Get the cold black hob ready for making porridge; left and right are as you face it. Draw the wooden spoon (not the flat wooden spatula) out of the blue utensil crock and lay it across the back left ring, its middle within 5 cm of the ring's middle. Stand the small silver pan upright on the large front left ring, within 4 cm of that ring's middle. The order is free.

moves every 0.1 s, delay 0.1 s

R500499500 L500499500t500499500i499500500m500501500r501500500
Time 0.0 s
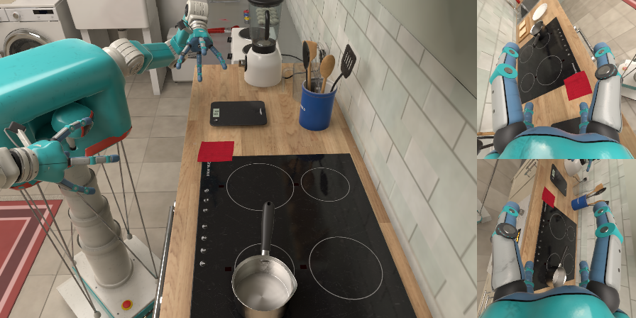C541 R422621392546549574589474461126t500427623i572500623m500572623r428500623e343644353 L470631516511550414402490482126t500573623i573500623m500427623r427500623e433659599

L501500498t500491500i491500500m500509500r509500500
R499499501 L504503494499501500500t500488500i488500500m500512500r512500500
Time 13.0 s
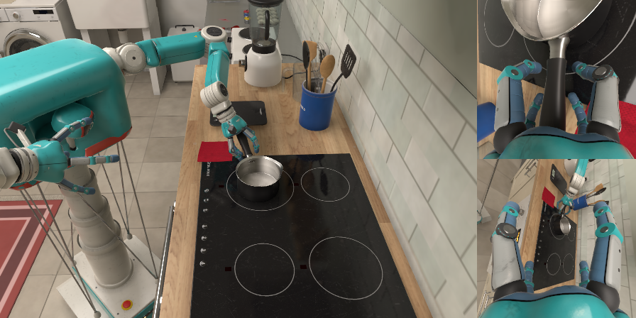C541 R422621392546549574589475461126t500427623i572500623m500572623r428500623e343644353 L507690480549581467441503419066t500540623i539500623m500460623r461500623e476635568

L498495500
L495491500
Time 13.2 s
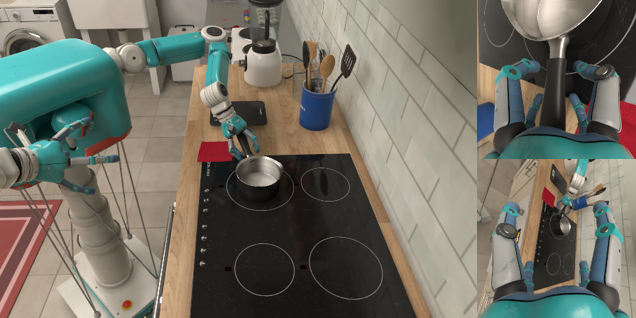C541 R422621392546549574589475461126t500427623i572500623m500572623r428500623e343644353 L507690480549581467441503419068t500541623i541500623m500459623r459500623e476635568

L492482500
L488474499
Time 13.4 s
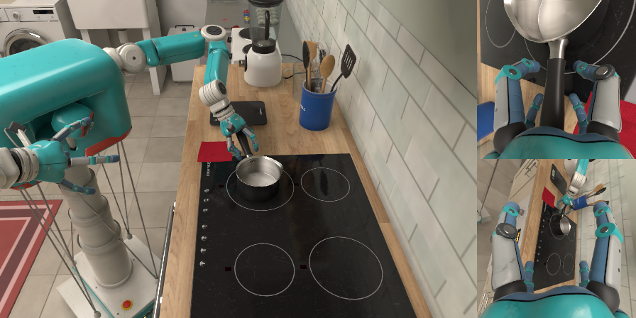C541 R422621392546549574589475461126t500427623i572500623m500572623r428500623e343644353 L506687480549581467441503419068t500541623i541500623m500459623r459500623e476634568

L488466500500499499500
L491460501501499499500
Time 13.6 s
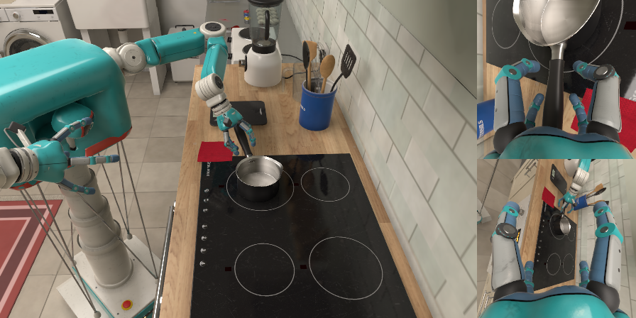C541 R422621392546549574589475461126t500427623i572500623m500572623r428500623e343644353 L503681479549580467441503419068t500541623i541500623m500459623r459500623e476631569

L500459504504497498500
L511463507506494497500
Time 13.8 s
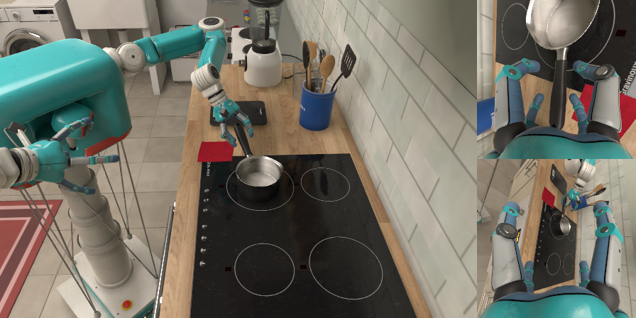C541 R421621392546549574589474461126t500427623i572500623m500572623r428500623e343644353 L502672480551580469442505418068t500541623i541500623m500459623r459500623e476626569

L521468511508492495500
L528473514511490493500
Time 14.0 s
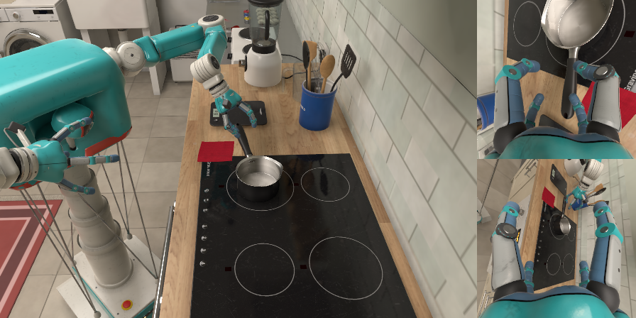C541 R421621392546549574589474461126t500427623i572500623m500572623r428500623e343644353 L505665482555580476447511416068t500541623i541500623m500459623r459500623e477624567

L531475515512489492500
L532475516512488492500
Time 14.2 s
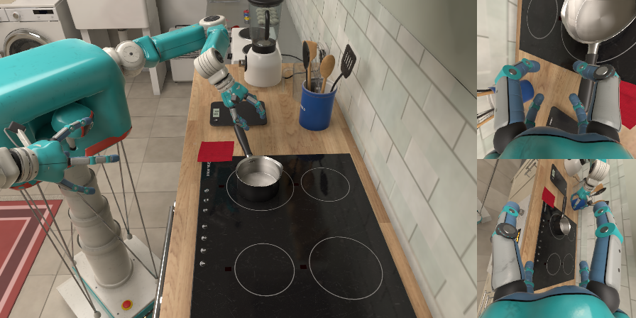C541 R421621392546549574589474461126t500427623i572500623m500572623r428500623e343644353 L512659485561579487455521413068t500541623i541500623m500459623r459500623e478623565

L532475516512488492500
L533475516513488492500
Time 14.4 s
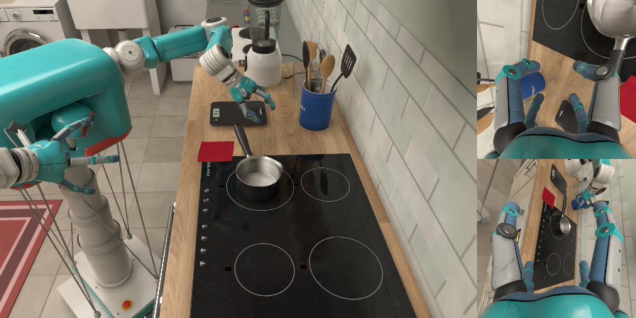C541 R422621392546549574589474461126t500427623i572500623m500572623r428500623e343644353 L520654489566576500464531412068t500541623i541500623m500459623r459500623e480623561

L532476516513488492500
L532476516512488491500e507496482
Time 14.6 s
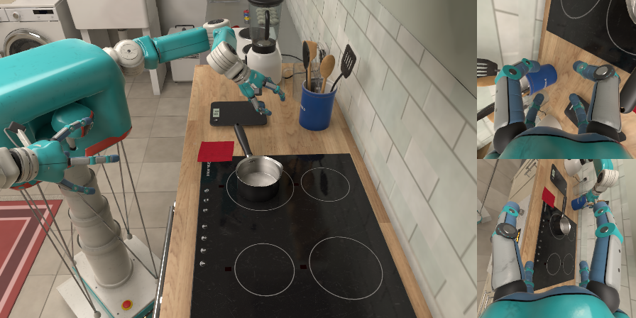C541 R422621392546549574589474461126t500427623i572500623m500572623r428500623e343644353 L527649493569571513474541413068t500541623i541500623m500459623r459500623e482623557

L532476516512488491500e505487484
L533476516513489491500e504481483
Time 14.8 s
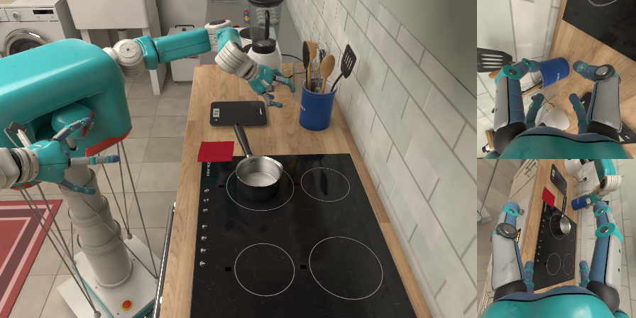C541 R422621392546549574589475461126t500427623i572500623m500572623r428500623e343644353 L535644497572565526485550415068t500541623i541500623m500459623r459500623e484623553

L533475516513489491500e503480483
L532476516512488492500e502481483
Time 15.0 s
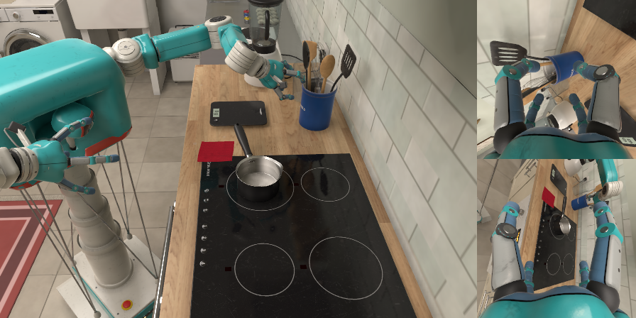C541 R421621392546549574589474461126t500427623i572500623m500572623r428500623e343644353 L542638501573557539496559420068t500541623i541500623m500459623r459500623e485618550

L529478515511489493500e502483481
L526480513510491493500e502486481
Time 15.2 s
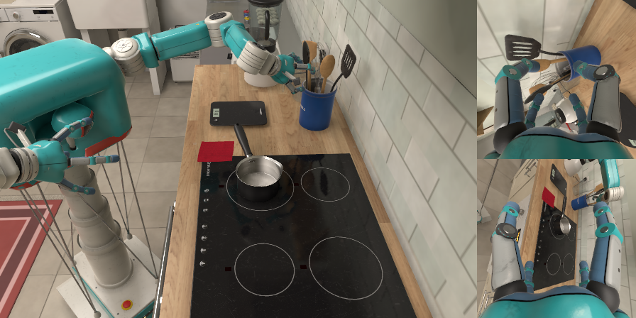C541 R422621392546549574589474461126t500427623i572500623m500572623r428500623e343644353 L550633505571549550507566425068t500541623i541500623m500459623r459500623e485614545

L519484510507494494500e501490487
L512489507504496496500e501493490
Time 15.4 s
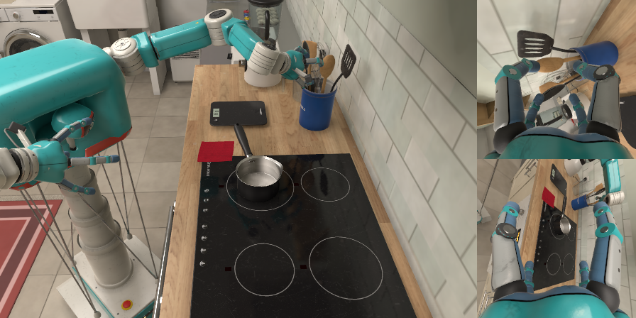C541 R422621392546549574589475461126t500427623i572500623m500572623r428500623e343644353 L555629507570542558515571431068t500541623i541500623m500459623r459500623e485611541

L506494504502498498500
hold
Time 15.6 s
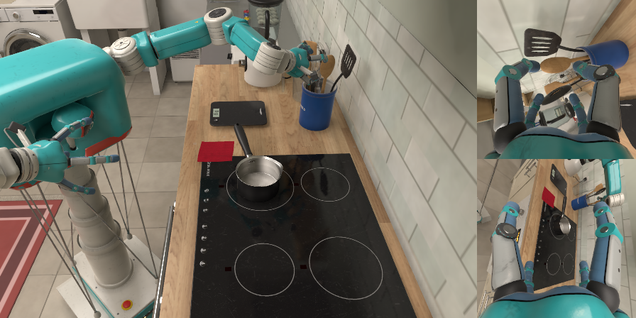C541 R422621392546549574589474461126t500427623i572500623m500572623r428500623e343644353 L557628509569539561518572433068t500541623i541500623m500459623r459500623e486609539

hold
L499499501500500500500
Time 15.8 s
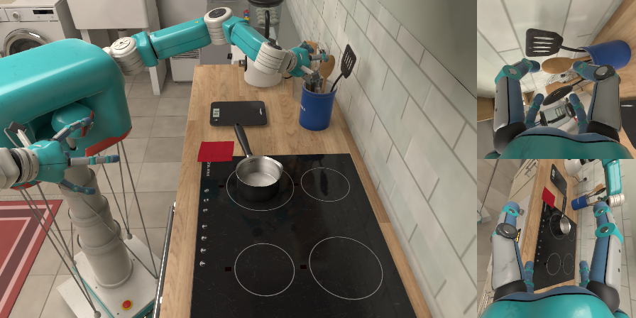C541 R422621392546549574589475461126t500427623i572500623m500572623r428500623e343644353 L558627509569539561519572433068t500541623i541500623m500459623r459500623e486609539

hold
L500499501
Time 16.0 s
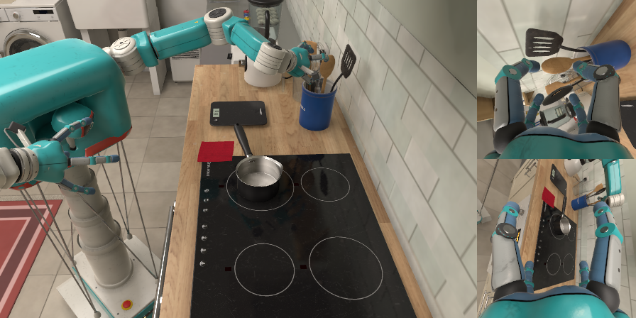C541 R422621392546549574589475461126t500427623i572500623m500572623r428500623e343644353 L558627509569539561519572433068t500541623i541500623m500459623r459500623e486609539

L502501504
L506504508
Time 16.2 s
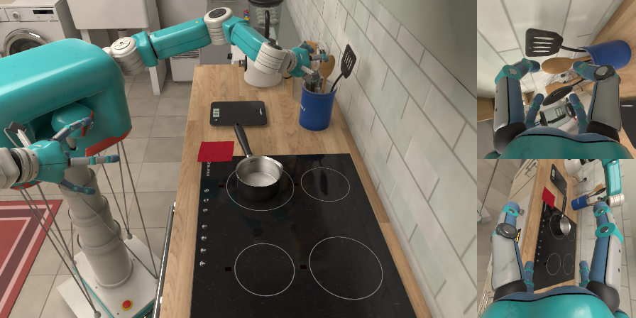C541 R422621392546549574589475461126t500427623i572500623m500572623r428500623e343644353 L558628509569539561519572433068t500541623i541500623m500459623r459500623e486609539

L512508514
L517510519
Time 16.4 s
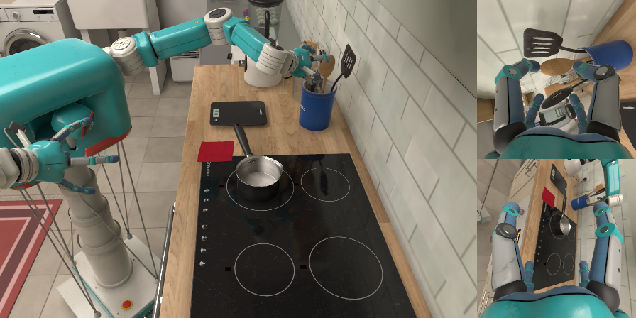C541 R422621392546549574589475461126t500427623i572500623m500572623r428500623e343644353 L560629511569539561519572433068t500541623i541500623m500459623r459500623e486610539

L520511521
L519511520
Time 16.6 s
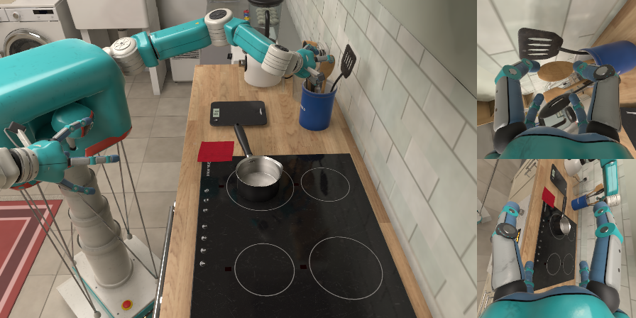C541 R422621392546549574589475461126t500427623i572500623m500572623r428500623e343644353 L564632515569538561519572434068t500541623i541500623m500459623r459500623e486611541

L516509516
L512506512
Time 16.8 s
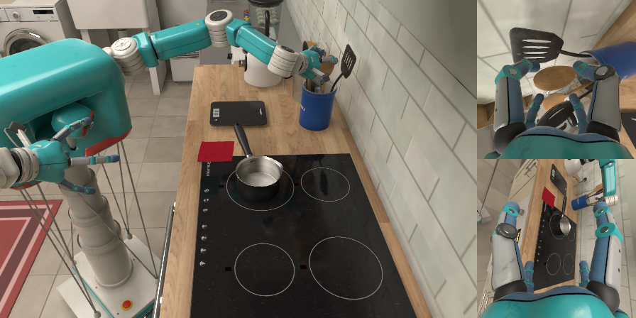C541 R422621392546549574589475461126t500427623i572500623m500572623r428500623e343644353 L568635519569538561519572434068t500541623i541500623m500459623r459500623e486612542

L507503507
L503501504
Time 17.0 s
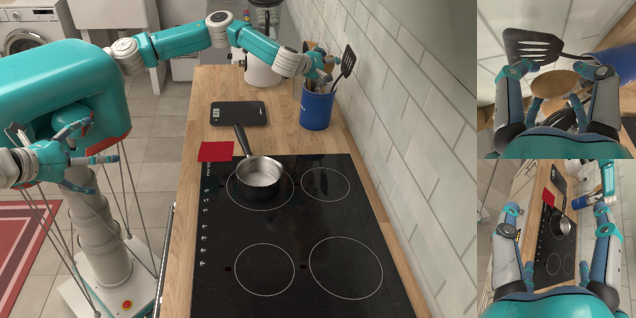C541 R422621392546549574589475461126t500427623i572500623m500572623r428500623e343644353 L571636522569538561519572433068t500541623i541500623m500459623r459500623e486613542

L501499502
hold
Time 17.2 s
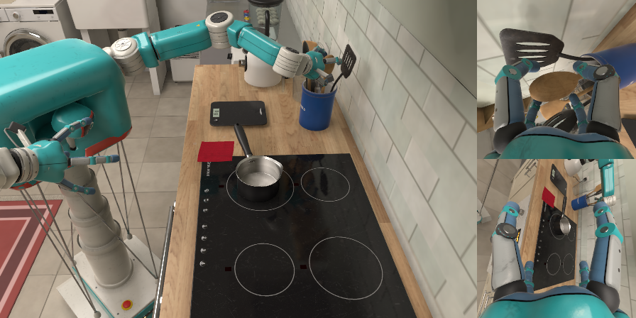C541 R422621392546549574589475461126t500427623i572500623m500572623r428500623e343644353 L572636522569538561519572433068t500541623i541500623m500459623r459500623e486613542

hold
Lt500498500i498500500m500501500r502500500
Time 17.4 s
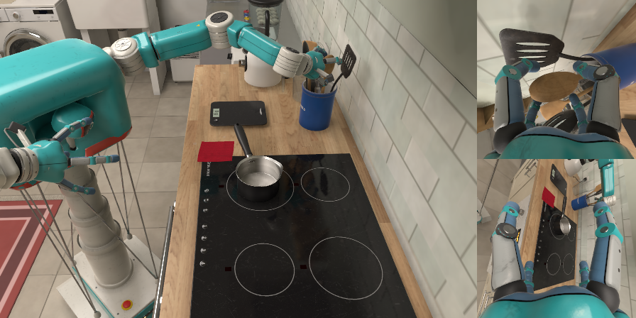C541 R422621392546549574589475461126t500427623i572500623m500572623r428500623e343644353 L572636522569538561519572433068t500541623i541500623m500459623r459500623e486613542

Lt500495500i495500500m500505500r505500500
Lt500495500
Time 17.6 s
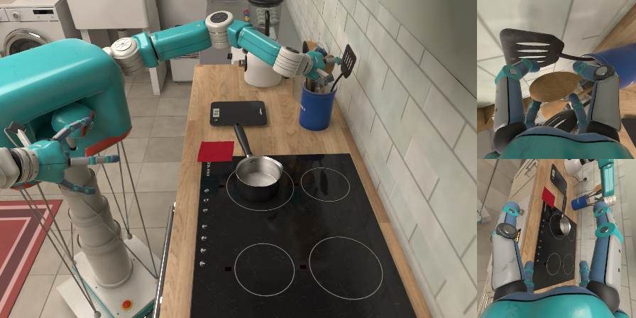C541 R422621392546549574589475461126t500427623i572500623m500572623r428500623e343644353 L572636522569538561519572433067t500540623i540500623m500460623r460500623e486613542

Lt500495500i495500500m500505500r505500500
Lt500495500i495500500m500505500r505500500
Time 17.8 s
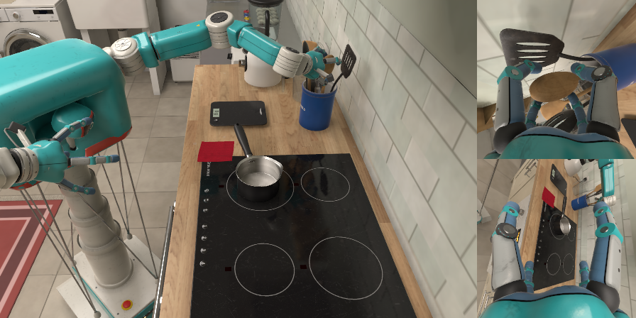C541 R422621392546549574589475461126t500427623i572500623m500572623r428500623e343644353 L572636522569538561519572433060t500537623i537500623m500463623r463500623e486613542

Lt500495500i495500500m500505500r505500500
Lt500495500i495500500m500505500r505500500
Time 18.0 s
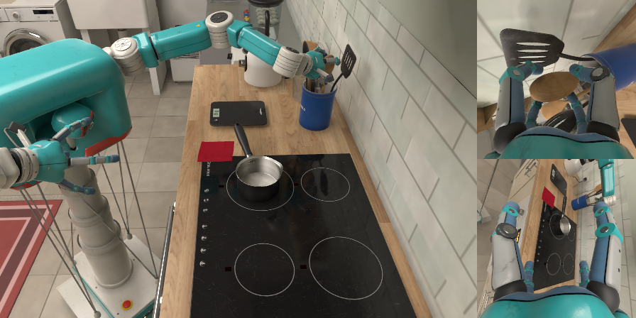C541 R422621392546549574589475461126t500427623i572500623m500572623r428500623e343644353 L572636522569538561519572433054t500534623i534500623m500466623r466500623e486613542

Lt500495500i495500500m500505500r505500500
Lt500495500i495500500m500505500r505500500
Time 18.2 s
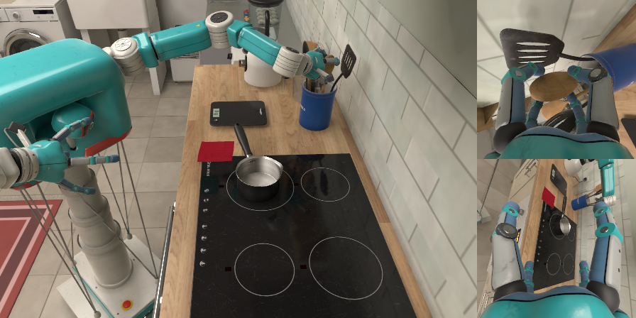C541 R422621392546549574589475461126t500427623i572500623m500572623r428500623e343644353 L572636522569538561519572433049t500531623i531500623m500469623r468500623e486613542

Lt500495500i495500500m500505500r505500500
Lt500495500i495500500m500505500r505500500
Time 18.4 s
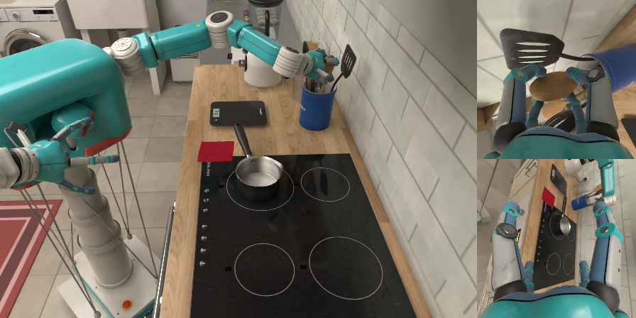C541 R422621392546549574589475461126t500427623i572500623m500572623r428500623e343644353 L572636522569538561519572433043t500528623i529500623m500471623r471500623e486613542

Lt500495500i495500500m500505500r505500500
Lt500495500i495500500m500505500r505500500
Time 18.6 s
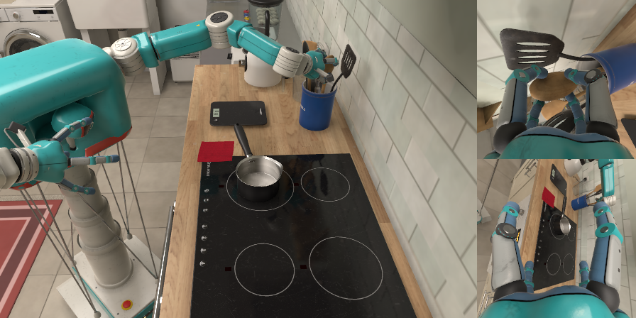C541 R422621392546549574589475461126t500427623i572500623m500572623r428500623e343644353 L572636522569538561519572433037t500525623i526500623m500474623r474500623e486613542

Lt500495500i495500500m500505500r505500500
Lt500495500i495500500m500505500r505500500
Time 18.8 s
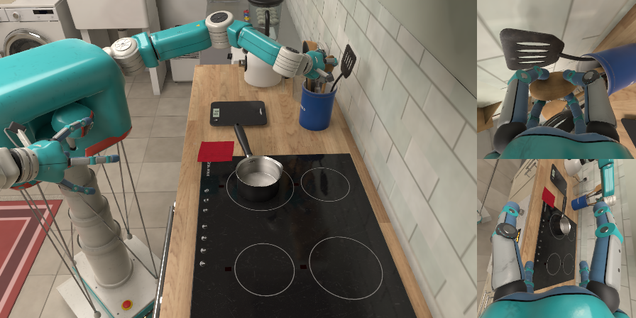C541 R422621392546549574589475461126t500427623i572500623m500572623r428500623e343644353 L572636522569538561519572433031t500521623i523500623m500477623r477500623e486613542

Lt500495500i495500500m500505500r505500500
Lt500495500i495500500m500505500r506500500
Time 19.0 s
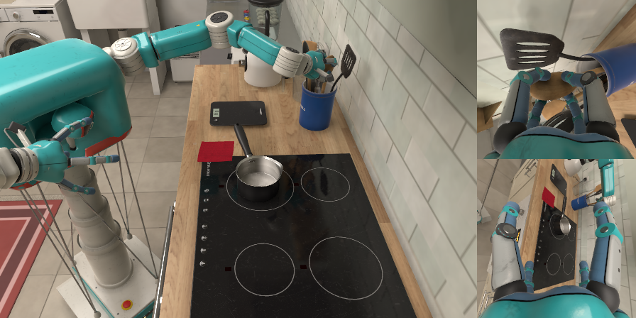C541 R422621392546549574589475461126t500427623i572500623m500572623r428500623e343644353 L572636522569538561519572433025t500518623i520500623m500480623r479500623e486613542

Lt500495500i495500500m500505500r506500500
Lt500495500i495500500m500505500r506500500
